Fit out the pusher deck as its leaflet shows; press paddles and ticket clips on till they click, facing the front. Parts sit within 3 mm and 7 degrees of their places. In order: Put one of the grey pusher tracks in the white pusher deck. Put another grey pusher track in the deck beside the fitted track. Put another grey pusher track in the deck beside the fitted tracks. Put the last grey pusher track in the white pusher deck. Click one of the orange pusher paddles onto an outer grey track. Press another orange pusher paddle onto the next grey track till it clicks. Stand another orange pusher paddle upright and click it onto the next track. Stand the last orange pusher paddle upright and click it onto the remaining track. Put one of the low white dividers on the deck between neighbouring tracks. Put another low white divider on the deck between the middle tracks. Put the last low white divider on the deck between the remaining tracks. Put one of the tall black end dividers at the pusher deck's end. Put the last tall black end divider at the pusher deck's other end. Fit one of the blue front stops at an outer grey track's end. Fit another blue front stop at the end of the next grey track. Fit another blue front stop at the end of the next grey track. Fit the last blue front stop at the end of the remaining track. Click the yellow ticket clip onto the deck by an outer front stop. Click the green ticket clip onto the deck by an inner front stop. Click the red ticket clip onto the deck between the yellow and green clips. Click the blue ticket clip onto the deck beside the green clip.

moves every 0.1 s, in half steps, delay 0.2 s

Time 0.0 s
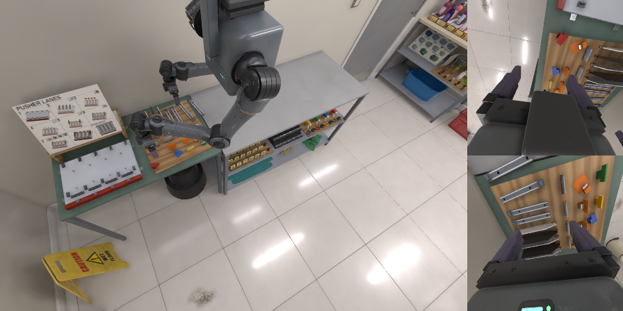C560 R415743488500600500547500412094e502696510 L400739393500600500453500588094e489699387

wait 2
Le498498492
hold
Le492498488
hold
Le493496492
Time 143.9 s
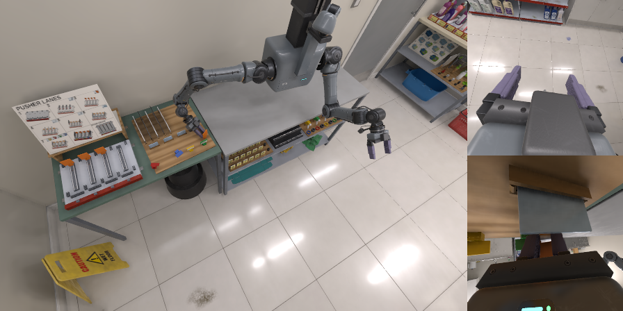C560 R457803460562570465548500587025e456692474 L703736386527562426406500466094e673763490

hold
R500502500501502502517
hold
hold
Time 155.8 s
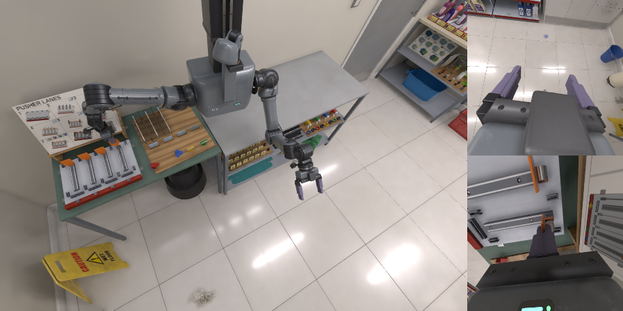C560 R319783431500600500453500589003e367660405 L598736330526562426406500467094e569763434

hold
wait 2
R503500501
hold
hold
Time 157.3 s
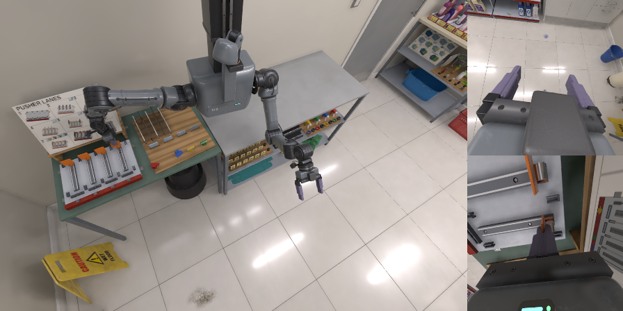C560 R320789431500600500453500588003e365663406 L598736330526562426406500467094e569763434

R504524501498502501500
R506526500
R506528500
hold
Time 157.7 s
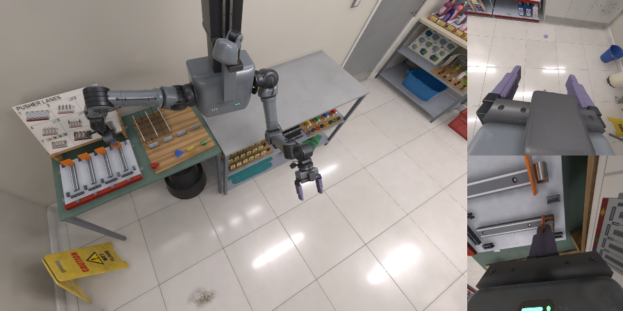C560 R319789431500600500454500589003e365663406 L597736329526562426406500467094e569762434

hold
R504510501e498510494
R502494499
R502492499500500500500
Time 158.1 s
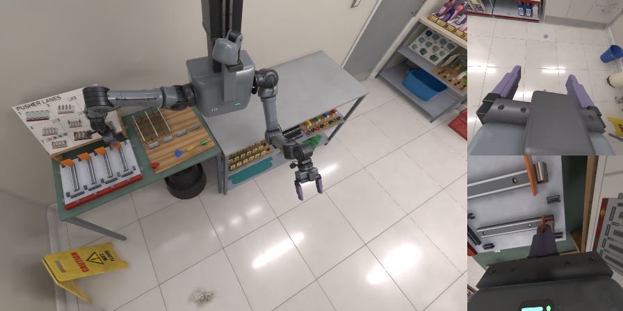C560 R319789431500600500454500589003e365664405 L597736329526562426406500467094e569763434

hold
hold
hold
R500502500500500500521
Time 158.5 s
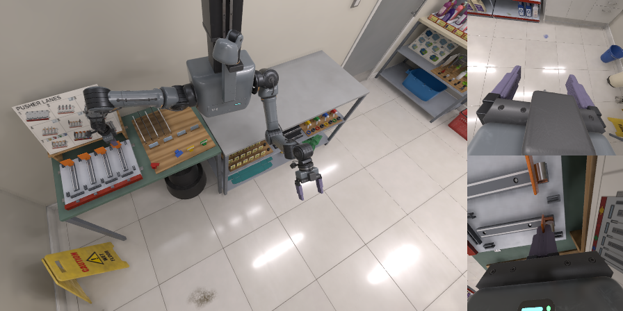C560 R319788431500600500454500589003e365663405 L598736329526562426406500467094e569762434

R500506500
hold
R500502500
hold
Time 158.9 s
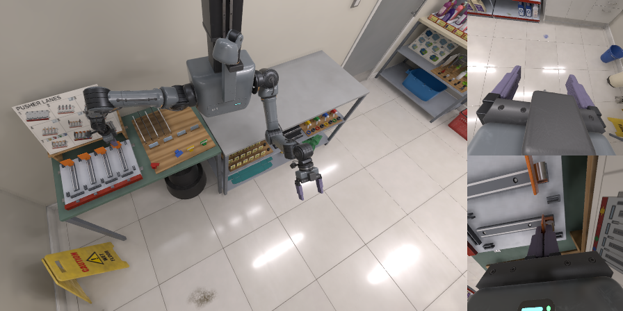C560 R320789431499600500453500589021e365664405 L598736330526562426406500467094e569762434

hold
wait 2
R501476502
R504452505
R509450516500490500500
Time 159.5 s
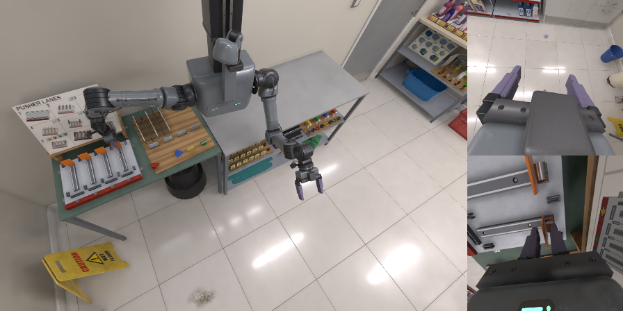C560 R320787431500600500454500589024e366663405 L598736330526562426406500467094e569762434

R517460526499478498500
R520472529499468498500
R519484528500464500500
R517490526500464500500
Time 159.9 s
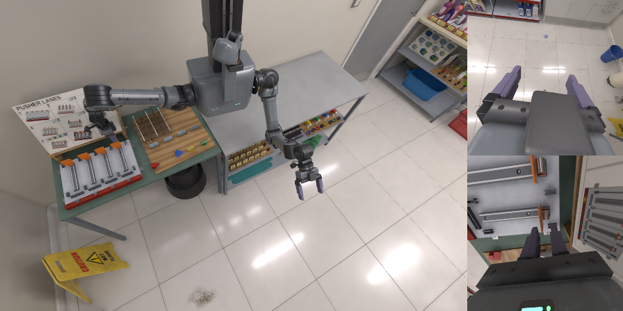C560 R323778436500600500441500580024e369658403 L598736330526562426406500467094e569762434

R517494526500464500500
R517496526500464500500
R518496526500464500500
R518496526500464500500
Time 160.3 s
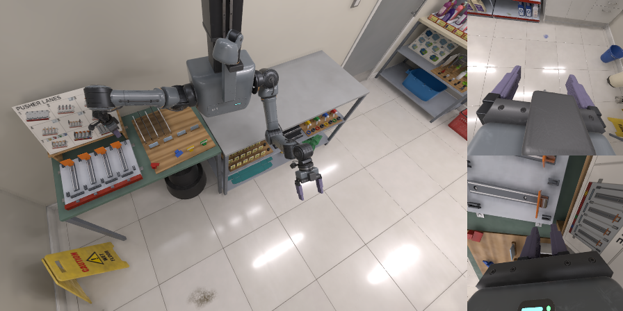C560 R327776442500600500420500561024e369659402 L598736330526562426406500467094e569762434

R517498526500464500500
R517498526500464500500
R518500526500464500500
R517500528502464499500
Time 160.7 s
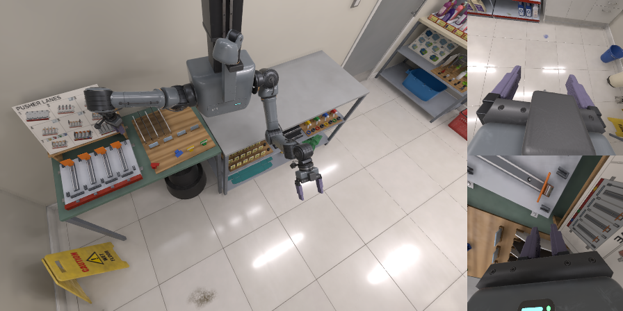C560 R331775448500600499407500536024e369661402 L598736330526562426406500467094e569762434

R518500526500464500500
R518500526500464500500
R517502528500464500500
R517504526499464498500
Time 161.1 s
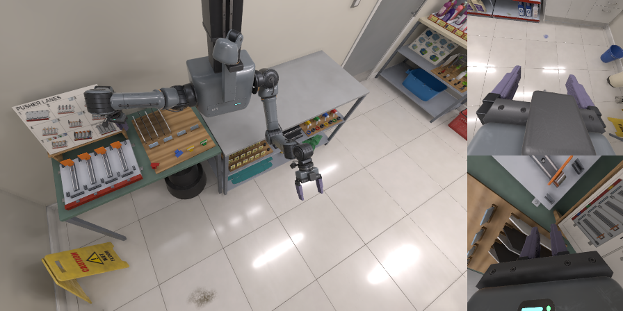C560 R335775454499600500400499508024e367663402 L598736330526562426406500467094e569762434

R517504526499464498500
R518504526500464500500
R518504526500464500500
R517506526500464500500
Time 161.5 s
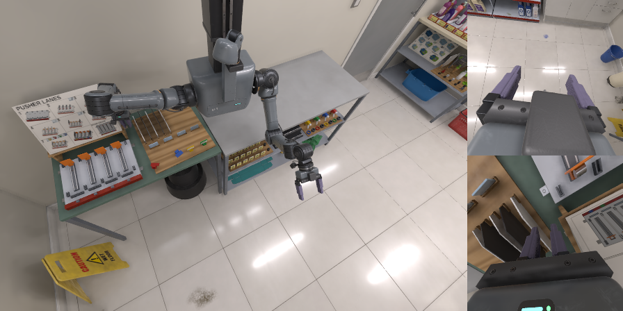C560 R338776459500600500402500480024e365667403 L598736330526562426406500467094e569762434

R517510528500464500500
R520520531500468500500
R523528533500474500500
R515538522500486500500
